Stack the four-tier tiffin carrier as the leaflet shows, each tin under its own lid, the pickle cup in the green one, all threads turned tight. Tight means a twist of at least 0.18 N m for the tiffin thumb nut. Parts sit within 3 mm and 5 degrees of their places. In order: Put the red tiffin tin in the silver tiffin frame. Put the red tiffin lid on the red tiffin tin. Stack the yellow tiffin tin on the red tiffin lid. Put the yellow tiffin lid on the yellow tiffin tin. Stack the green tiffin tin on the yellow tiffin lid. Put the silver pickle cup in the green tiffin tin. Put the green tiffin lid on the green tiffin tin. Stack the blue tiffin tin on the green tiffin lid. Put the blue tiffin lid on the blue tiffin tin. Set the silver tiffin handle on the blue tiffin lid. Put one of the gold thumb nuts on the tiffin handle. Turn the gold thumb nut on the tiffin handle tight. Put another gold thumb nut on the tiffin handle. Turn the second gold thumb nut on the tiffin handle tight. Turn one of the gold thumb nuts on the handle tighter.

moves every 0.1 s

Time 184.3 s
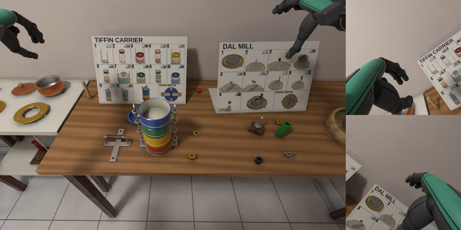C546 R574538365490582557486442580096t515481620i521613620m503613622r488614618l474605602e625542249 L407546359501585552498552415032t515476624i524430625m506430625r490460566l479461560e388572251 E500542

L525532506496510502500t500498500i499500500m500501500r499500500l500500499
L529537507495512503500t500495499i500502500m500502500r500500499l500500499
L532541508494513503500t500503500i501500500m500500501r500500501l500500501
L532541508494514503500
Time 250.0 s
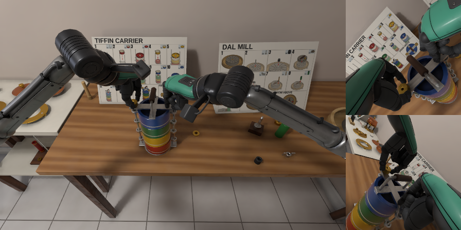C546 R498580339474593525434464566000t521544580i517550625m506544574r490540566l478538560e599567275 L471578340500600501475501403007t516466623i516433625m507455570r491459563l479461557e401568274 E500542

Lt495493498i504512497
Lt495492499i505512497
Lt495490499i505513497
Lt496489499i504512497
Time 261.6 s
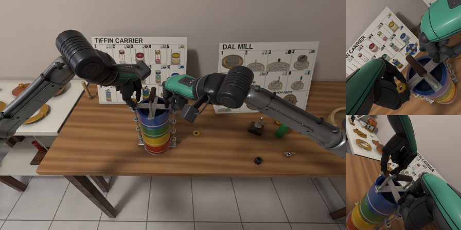C546 R498580339474593525434464566000t521544580i517551625m506544574r490540566l478538560e599567275 L471578340501600501474501403004t515463623i516433625m507455570r491459563l479461557e401568274 E500542

Ri500500499 Lt496497499i503512497
Lt495496499i504512497
Lt495495499i504512497
Lt496493499i504512497
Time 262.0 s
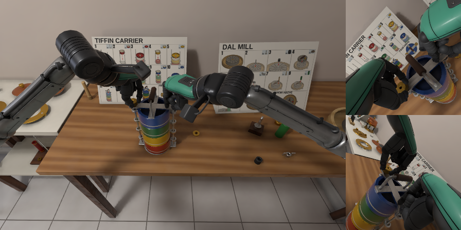C546 R498580339474593526434464566000t521544580i517551625m506544574r490540566l478538560e599567275 L471579340500600501474501403001t509463623i522439625m507455570r491459563l479461557e401568274 E500542

Lt497492499i504511497
Lt498492500i502509498
Ri500499499 Lt493503501i505495502
Ri500499499 Lt491505501i506491503
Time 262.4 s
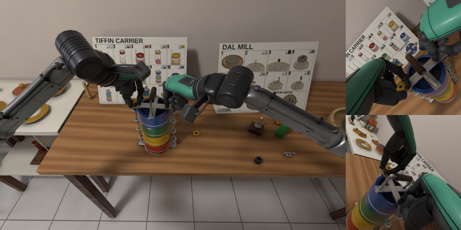C546 R498580339474593526434464566000t521544580i517551625m506544574r490540566l478538560e599567275 L471578339500600501475501403000t504462624i527444624m507455570r491459563l479461557e401568274 E500542

R501512502i500499499 Lt491506500i507491502
Ri500499499 Lt497505499i502494500
R502511501 Lt505507500i495492500
Lt513508500i488492500
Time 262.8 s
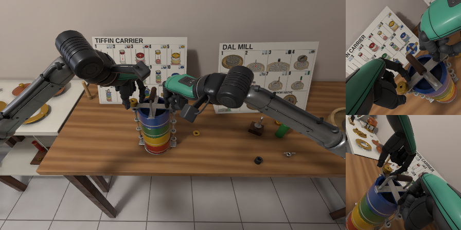C546 R498580339474593526434464566000t521544580i517551625m506544574r490540566l478538560e600567275 L471579340500600501475501403011t502470624i527433625m507455570r491459563l479461557e401568274 E500542

Lt516507500i485494500
Lt512502500i490499500
Lt506495499i496506499
Ri500500499 Lt502489498i500512498
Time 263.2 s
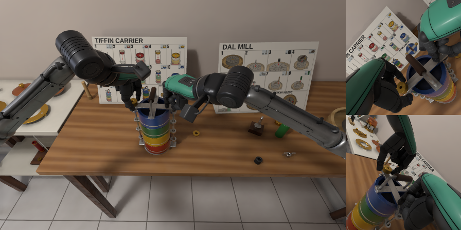C546 R498580339474593526434464566000t521544580i517551625m506544574r490540566l478538560e599567275 L471579340500600501474501403013t517471624i515430625m507455570r491459563l479461557e401568274 E500542

Lt500488498i501515498
Lt497492498
Li502512497
Lt496497499i503512496
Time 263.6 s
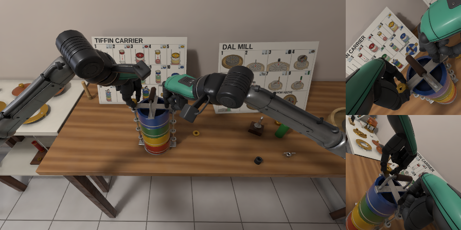C546 R497580339474593525434464566000t521544580i517551625m506544574r490540566l478538560e599567275 L471578340501600501474501403004t515463622i516434625m507455570r491459563l479461557e401568274 E500542

Lt495496499i504512496
Lt495495499i504511497
Lt496493499i505511497
Lt497492500i504511498
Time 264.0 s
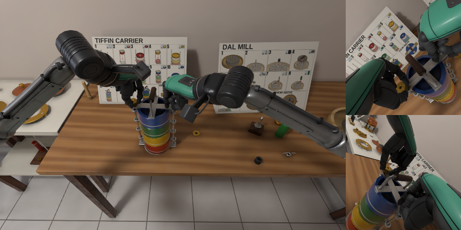C546 R498580339474593526434464566000t521544580i517551625m506544574r490540566l478538560e599567275 L471579339500600501474501403000t509462623i523442624m507455570r491459563l479461557e401568274 E500542

Lt497492499i502509498
Lt497493499i501505499
Ri500499499 Lt492504500i506493502
R501512501i500499499 Lt490507500i508489503
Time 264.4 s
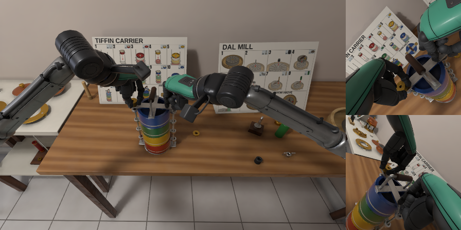C546 R498580339474593526434464566000t521544580i517551625m506544574r490540566l478538560e599567275 L471578339500600501474501403000t506461624i526447623m507455570r491459563l479461557e401568274 E500542

Ri500499499 Li506490502
Ri500499499 L500501502t500507500i498492501
Ri500499499 Lt509508500i490492500
Ri500499499 Lt515508500i485493500
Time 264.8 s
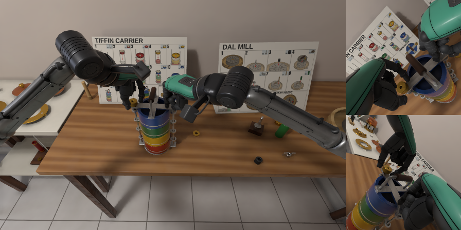C546 R498580339474593526434464566000t521544580i517551625m506544574r490540566l478538560e600567275 L471579340500600501475501403013t506471624i524432625m507455570r491459563l479461557e401568274 E500542

Ri500499499 Lt514504500i488497500
Ri500499499 Lt509498500i494503500
Ri500499499 Lt504492499i499510499
Ri500499499 Lt501488498i501514498
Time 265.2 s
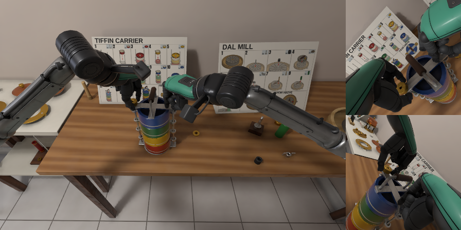C546 R498580339474593526434464566000t521544580i517551625m506544574r490540566l478538560e599567275 L471579340500600501474501403011t517469624i515431626m507455570r491459563l479461557e401568274 E500542

Ri500499499 Lt497490498i501514497
Ri500499499
Ri500499499 Lt497497499i502511497
Ri500499499 Lt497497499i504511497
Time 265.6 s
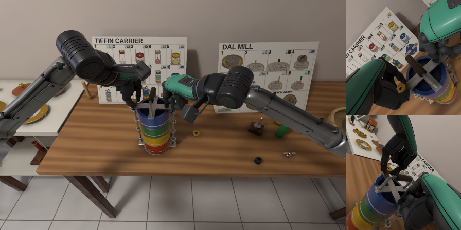C546 R497580339474593526434464566000t521544580i517551625m506544574r490540566l478538560e599567275 L471579340501600501474501403003t514463623i517434625m507455570r491459563l479461557e401568274 E500542

R502511502i500499499 Lt496496499i504512497
Ri500499499 Lt496495499i504511497
Ri500499499 Lt496494499i503511497
Ri500499499 Lt497493499i503510497
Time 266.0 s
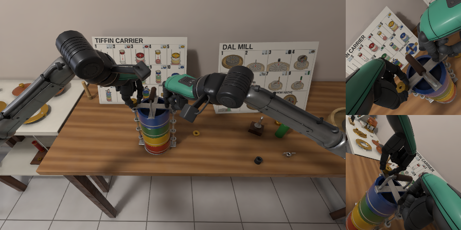C546 R498580339474593526434464566000t521544580i517551625m506544574r490540566l478538560e599567275 L471579340500600501474501403000t509463623i522439625m507455570r491459563l479461557e401568274 E500542

Ri500499499 Lt498493499
Ri500499499 Lt494504501i504495502
Lt492507501i505490503
Ri500499499 Lt492508501i505490502
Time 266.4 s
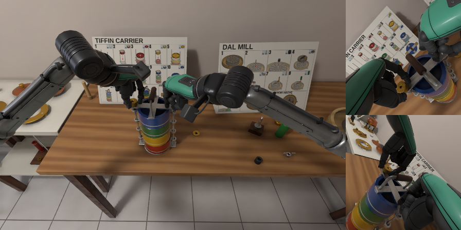C546 R498580339474593526434464566000t521544580i517551625m506544574r490540566l478538560e599567275 L471579340500600501475501403002t504465624i527440625m507455570r491459563l479461557e401568274 E500542

Ri500499499 Lt499507500i501493500
Ri500499499 Lt506507500i494494500
Lt512506500i488494500
Lt514504500i488496500
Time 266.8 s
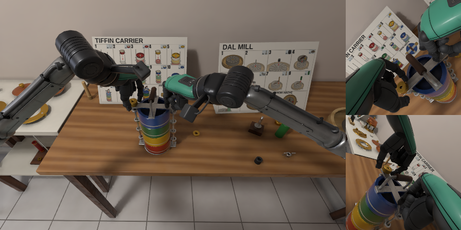C546 R498580339474593526434464566000t521544580i517550625m506544574r490540566l478538560e600567275 L471579340500600501475501403017t510474624i520430625m507455570r491459563l479461557e401568274 E500542

Lt509499500i492501500
Lt504493499i497507499
Lt501488498i501513498
Lt501488497i502515497
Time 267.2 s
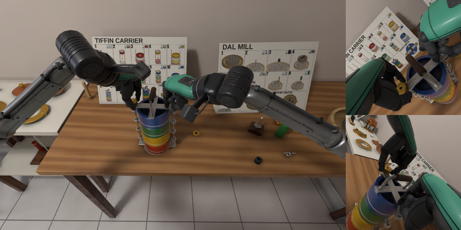C546 R497580339474593525434464566000t521544580i517550625m506544574r490540566l478538560e599567275 L471579340500600501474501403007t517466623i515432625m507455570r491459563l479461557e401568274 E500542

Ri500500499 Lt498493498
hold
hold
Lt498498499
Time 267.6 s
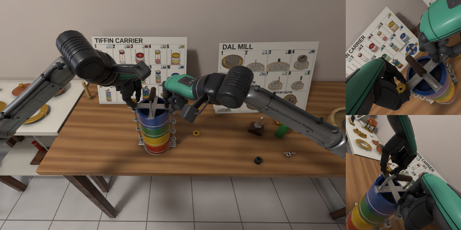C546 R497580339474593525434464566000t521544580i517551625m506544574r490540566l478538560e599567275 L471579340501600501474501403004t515463622i515434625m507455570r491459563l479461557e401568274 E500542

hold
Li502511497
hold
Lt499497500
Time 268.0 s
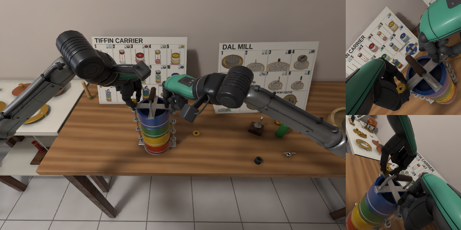C546 R497580339474593525434464566000t521544580i517551625m506544574r490540566l478538560e599567275 L471579340501600501474501403004t514463622i516434625m507455570r491459563l479461557e401568274 E500542

hold
Lt500501500i500506498
Lt500508501i500499500
Lt500512501i500495500
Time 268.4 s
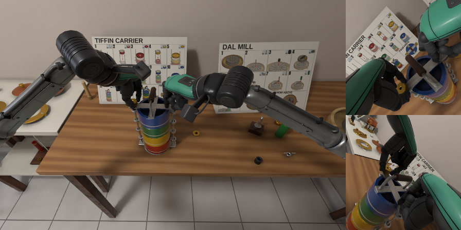C546 R498580339474593525434464566000t521544580i517551625m506544574r490540566l478538560e599567275 L471579340500600501474501403009t514468623i517433625m507455570r491459563l479461557e401568274 E500542

hold
Li499498500
Lt501502500
hold
Lt499500500
Lt500501500m500501502r500500501l500500501
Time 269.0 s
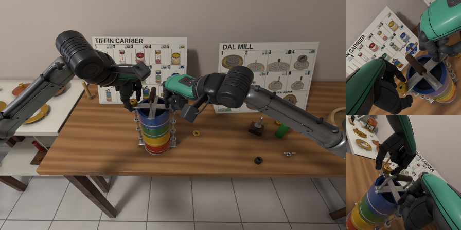C546 R498580339474593526434464566000t521544580i517551625m506544574r490540566l478538560e599567275 L471579340500600501475501403018t514475624i516429625m507455571r491459563l479461557e401568274 E500542

Lt501501501i499501500m499501504r499500502l500500502
hold
Ri500500499 L499501503i499502500r500500502
L497501505l500500501
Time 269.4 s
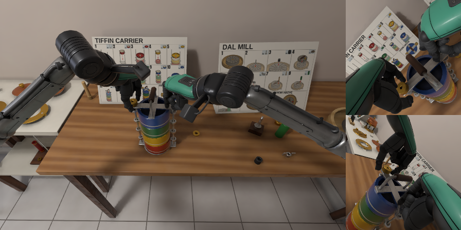C546 R498580339474593526434464566000t521544580i517551625m506544574r490540566l478538560e599567275 L471579340500600501474501403018t515476625i515429625m506456574r490459566l479461559e401568274 E500542

L496500506
hold
hold
Li500501500
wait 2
Lt500496500i500503500
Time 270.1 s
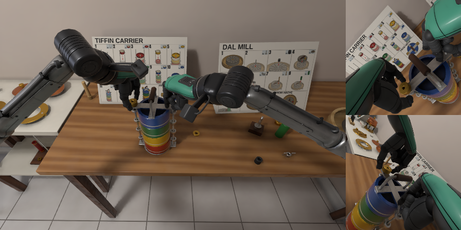C546 R498580339474593526434464566000t521544580i517551625m506544574r490540566l478538560e600567275 L470579341500600501475501403018t515476625i515430625m506456574r490459566l478461560e401568274 E500542

Lt500494500i500505500
Lt500494500i500501500
Ri500501500 Lt500495500
Lt500495500
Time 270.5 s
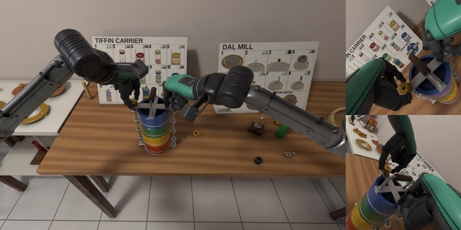C546 R498580339474593526434464566000t521544580i517551625m506544574r490540566l478538560e600567275 L470579341500600501475501403012t515470625i515430626m506456574r490459566l478461560e401568274 E500542

Lt500495500
Lt500498499i500505499
Lt500494498i501510498m500500498r500500498l500500498
Lt500492497i501511497m500500497r500500497l501500497
Li501510498m500500497
Ri500500499 Lm500500497r500500497l501499497
Lm500500497r499500497
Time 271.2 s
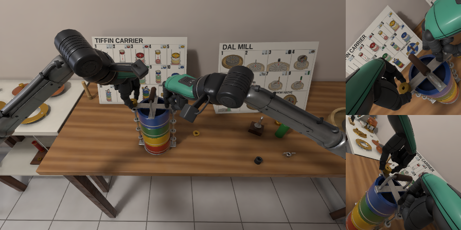C546 R498580339474593526434464566000t521544580i517551625m506544574r490540566l478538560e599567275 L470579341500600501475501403009t515468624i515432625m506456571r491459563l479460556e401568274 E500542

Lm500500497l500500498
Lm500500497r500500497l500500498
hold
Lm500500497r500499497l500499498
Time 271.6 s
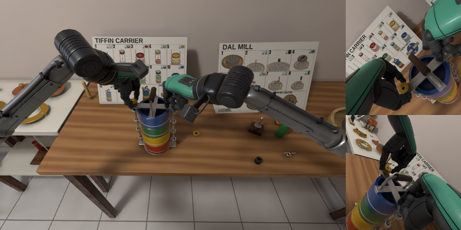C546 R498580339474593526434464566000t521544580i517551625m506544574r490540566l478538560e599567275 L470579341500600501475501403009t515468624i515432625m506456567r490459560l479460554e401568274 E500542

hold
Lm500500497r500499498l500499498
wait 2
Lm500499499r499499499
hold
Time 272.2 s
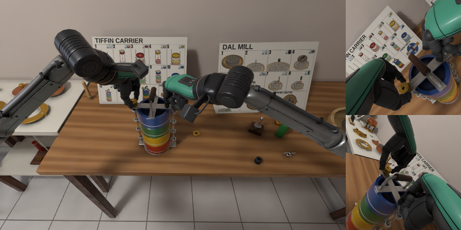C546 R498580339474593526434464566000t521544580i517551625m506544574r490540566l478538560e599567275 L470579341500600501475501403010t515468624i515432625m506455563r490458556l478459551e401568274 E500542

hold
Lt501496499i501504499m500501502r500501501l500500501
Lt500504500i500496500m500501503r501501502l500501502
Lt500505500i500495500r501501503
Li499496500m500500502l501501502
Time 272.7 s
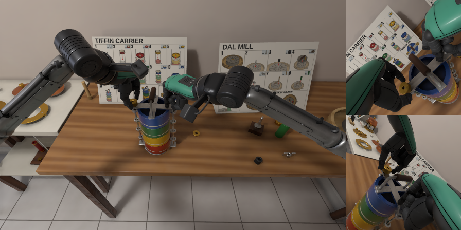C546 R498580339474593526434464566000t521544580i517551625m506544574r490540566l478538560e600567275 L470579341500600501475501403015t515472624i515428625m506456566r491459559l478460553e401568274 E500542

Lt501502500m500500502r500500502
Lt502500500i499500500m500500502l501500502
Lt502499500i500502500m500500502r500500502
Lt501495500i501505500l500500501
Lt500490498i501510499
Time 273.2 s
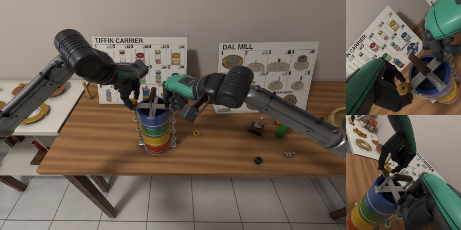C546 R498580339474593526434464566000t521544580i517551625m506544574r490540566l478538560e600567275 L470579341500600501475501403012t517470624i515430626m506456568r491459561l479460555e401568274 E500542

Lt500487497i502513498m500500501
Lt497490498l500500501
Li502511498m500500501r500500501
Lt496490498i503511498
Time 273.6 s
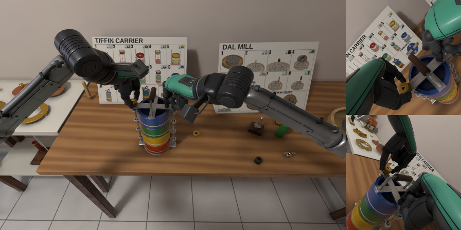C546 R498580339474593526434464566000t521544580i517551625m506544574r490540566l478538560e599567275 L470579341500600501475501403008t516467624i515432626m506457569r491459562l478460556e401568274 E500542

Lt495489497i504511497
Lt495488497i505512497m500500501
Lt495487497i504512497
Lt497486498i504512498
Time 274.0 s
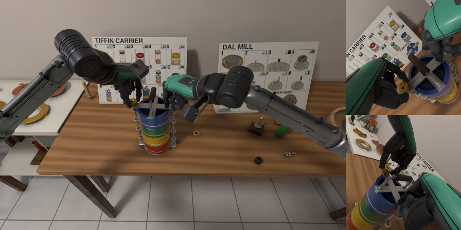C546 R498580339474593526434464566000t521544580i517551625m506544574r490540566l478538560e599567275 L470579341500600501475501403005t507466624i523435625m506457570r491459562l478460556e401568274 E500542

Lt498486498i502512497
Lt500486498i501511497
Lt496497499i504500500
Ri500499499 Lt495500499i505497500
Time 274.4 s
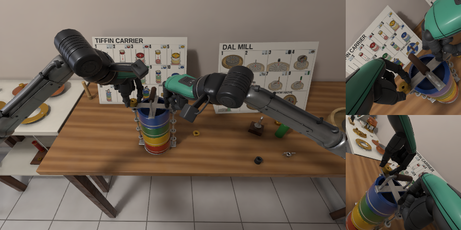C546 R498580339474593526434464566000t521544580i517551625m506544574r490540566l478538560e599567275 L470578341500600501475501403000t502463625i528439625m506457570r491459562l478460556e401568274 E500542

Lt495502499i504495500
Lt500504500i499494500
Lt509507500i492492500
Lt516507500i486493500
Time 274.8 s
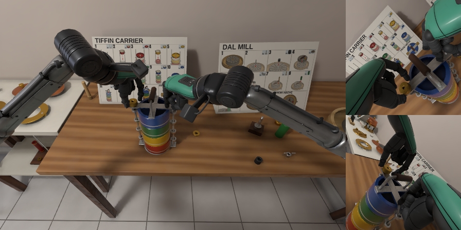C546 R498580339474593526434464566000t521544580i517551625m506544574r490540566l478538560e599567275 L470579341500600501475501403011t504469624i525430625m506457570r491459562l478460556e401568274 E500542

Lt516505500i487495500
Lt509499499i492501500
Lt504493499i498508500
Lt501488498i501513499
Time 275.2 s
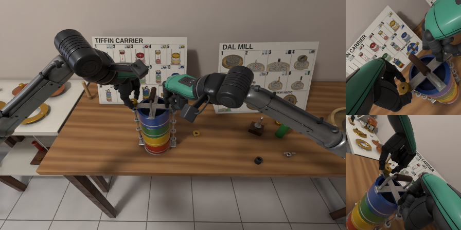C546 R498580339474593526434464566000t521544580i517551625m506544574r490540566l478538560e599567275 L470579341500600501475501403010t517468624i515430626m506457570r491459562l478460556e401568274 E500542

Lt498489498i502513498
Lt497491498
Lt497491498i502511497
Lt496490498i503512497
Lt495489498i505512497
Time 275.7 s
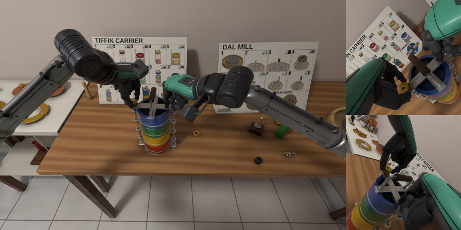C546 R498580339474593526434464566000t521544580i517551625m506544574r490540566l478538560e599567275 L470578341500600501475501403008t515467624i516432626m506457570r491459562l478460556e401568274 E500542

Lt494488497i505512497
Lt495487497i505513497
Lt496486497
Lt498486498i501511498
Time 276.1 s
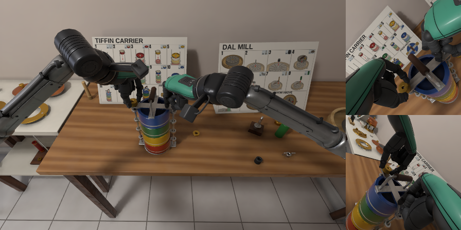C546 R498580339474593526434464566000t521544580i517551625m506544574r490540566l478538560e599567275 L470578341500600501475501403003t506465625i525437625m506457570r491459562l478460556e401568274 E500542

Lt494496499i503501500
Lt494499499i504498500
Lt494501499i505496500
Ri500499499 Lt498502500i502495500
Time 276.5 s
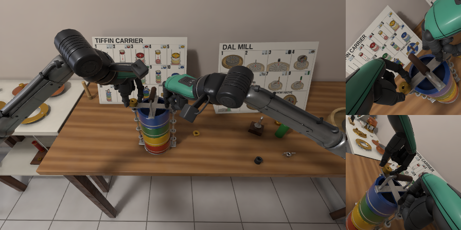C546 R498580339474593526434464566000t521544580i517551625m506544574r490540566l478538560e599567275 L470578341500600501475501403002t500464624i529438625m506457570r491459562l478460556e401568274 E500542

R502512501 Lt506506500i495493500
Lt514508500i488492500
R502511501 Lt516507500i485494500
Lt512502499i490499500
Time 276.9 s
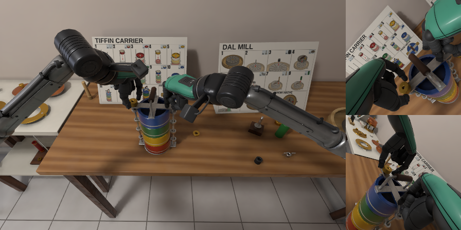C546 R498580339474593526434464566000t521544580i517551625m506544574r490540566l478538560e600567275 L470579341500600501475501403014t511471624i519428625m506457570r491459562l478460556e401568274 E500542

Lt506495499i496505500
Lt502489498i500511499
Lt500488498i501513498
Ri500499499 L500501501t497491498
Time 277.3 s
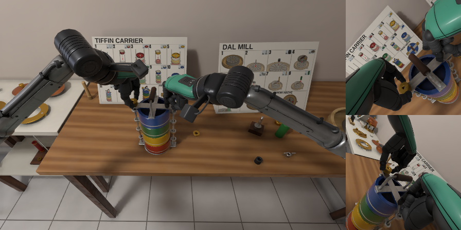C546 R498580339474593526434464566000t521544580i517551625m506544574r490540566l478538560e599567275 L470579341500600501475501403008t517467624i515431626m506457570r491459562l478460556e401568274 E500542

Li502511498
L500501501t496491498i504512498
Lt495490498i505512497
Lt494489498i505512497
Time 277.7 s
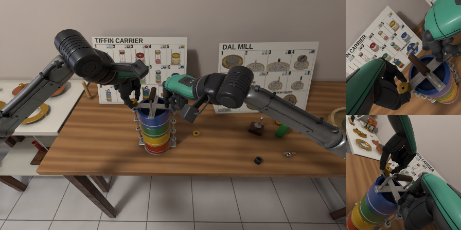C546 R498580339474593526434464566000t521544580i517551625m506544574r490540566l478538560e599567275 L470579341500600501475501403007t513467624i518432626m506457570r491459562l478460556e401568274 E500542

Ri500499499 Lt496488498i505513497
Ri500499499 Lt497487498i504513497
Ri500499499 Lt499486498
Ri500499499 Li500511497
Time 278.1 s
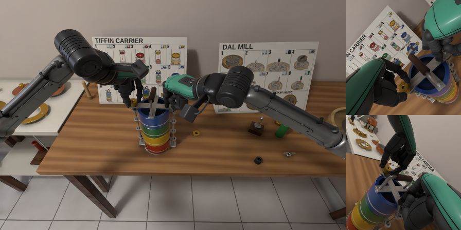C546 R498580339474593526434464566000t521544580i517551625m506544574r490540566l478538560e599567275 L470579341500600501475501403002t504464625i526438625m506457570r491459562l478460556e401568274 E500542

Ri500499499 Lt496499499i503499500
Lt495501500i505496501
Lt496503500
Lt502505500i498494500
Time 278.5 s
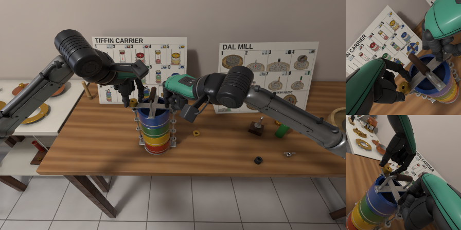C546 R498580339474593526434464566000t521544580i517551625m506544574r490540566l478538560e600567275 L470579341500600501475501403004t498465624i531435626m506457570r491459562l478460556e401568274 E500542

Ri500499499 Lt510507500i490492500
Ri500499499 Lt516507500i485493500
Lt515504500i488497500
Lt509498499i494503499
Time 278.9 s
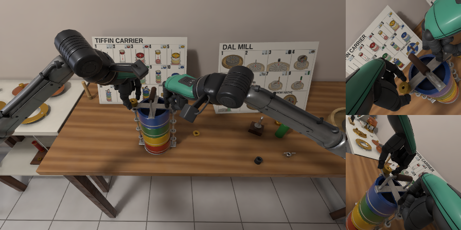C546 R498580339474593526434464566000t521544580i517551625m506544574r490540566l478538560e600567275 L470579341500600501475501403015t514472625i516427626m506457570r491459562l478460556e401568274 E500542

Lt503492498i499509499
Lt500488497i501513498
Ri500499499 Lt497490498i501512498
hold
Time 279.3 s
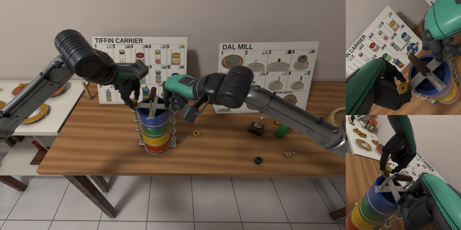C546 R498580339474593526434464566000t521544580i517551625m506544574r490540566l478538560e599567275 L470579341500600501475501403008t516466624i515431626m506457570r491459562l478460556e401568274 E500542

Lt497491498i503512498
Lt496491497i504512497
Lt494490498i505513497
Lt494489498i505513497
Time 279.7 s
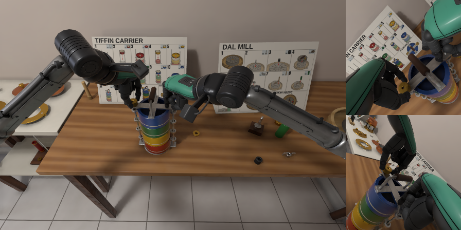C546 R498580339474593526434464566000t521544580i517551625m506544574r490540566l478538560e599567275 L470579341500600501475501403007t511466624i520433626m506457570r491459562l478460556e401568274 E500542

Lt495487498i505513497
Ri500498499 Lt496486498i503513497
Lt498486498
Lt495497499i503500500
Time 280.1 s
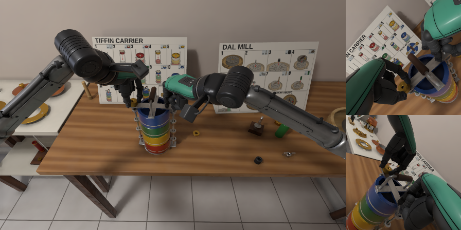C546 R498580339474593526434464566000t521544580i517551625m506544574r490540566l478538560e599567275 L470579341500600501475501403000t503463625i527440625m506457570r491459562l478460556e401568274 E500542

Lt495500499i505496500
Lt495501499i505495500
Ri500498499 Lt499503499i501494500
Ri500498499 Lt507507500i493493501
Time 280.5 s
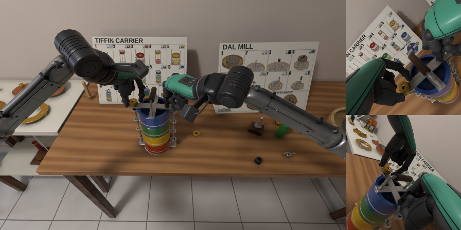C546 R498580339474593526434464566000t521544580i517550625m506544574r490540566l478538560e600567275 L470579341500600501475501403006t500465624i530433625m506457570r491459562l478460556e401568274 E500542

Lt514508500i486493500
Lt515506500i485495500
Lt510500500i491500500
Lt505494499i497506500
